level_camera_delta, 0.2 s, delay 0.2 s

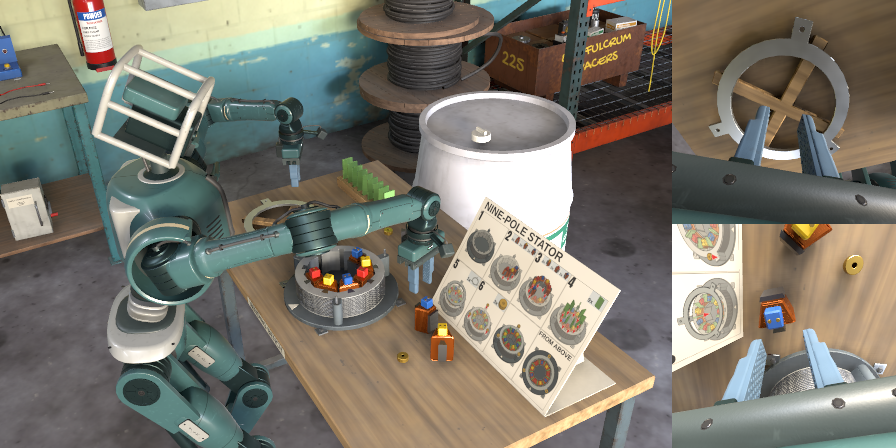R 142 994 1328, -1 100 0, -69 -1 -72, 39. L -165 979 1820, 0 100 -1, -6 -1 -100, 30. Base. Camera 1130, -3 53 85, 100 5 0

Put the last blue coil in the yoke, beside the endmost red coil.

R520511501500505499500 L500500500 B500500500
